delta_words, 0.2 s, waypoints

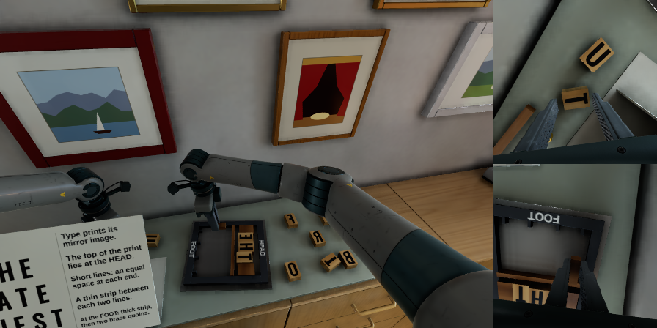R -103 648 489, 12 99 0, -3 0 100, 17. L -407 660 423, 0 100 0, 81 0 -59, 61. Base. Camera 718, 0 62 78, 100 0 0

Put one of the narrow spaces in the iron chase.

R right 3 down 14 near 1 close 8 L left 1 tipaway 0 B500501500
